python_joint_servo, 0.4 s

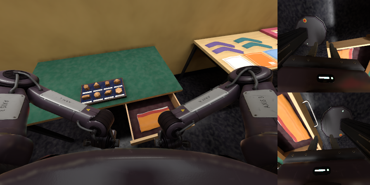R joints 83 30 -123 139 -69 -31 106, 197 -118 895, 0 0 -100, -100 1 0, 40. L joints 82 36 -122 140 -69 -32 99, 199 142 894, 0 0 -100, 100 -1 0, 40. Torso joints 809. Base. Head 0 54. Camera 124 5 1510, 58 0 -81, 0 -100 0
right.servo_j([1.451, 0.516, -2.145, 2.422, -1.203, -0.543, 1.844])
right.gripper.move(0.040)
left.servo_j([1.432, 0.628, -2.138, 2.441, -1.211, -0.561, 1.734])
left.gripper.move(0.040)
torso.move(0.809)
base.move(0.000, 0.000, 0.000)
head.move(0.001, 0.951)

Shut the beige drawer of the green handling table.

right.servo_j([1.452, 0.524, -2.147, 2.423, -1.199, -0.543, 1.836])
left.servo_j([1.432, 0.622, -2.135, 2.439, -1.215, -0.557, 1.739])
base.move(-0.009, 0.015, -0.016)
head.move(-0.001, 0.950)
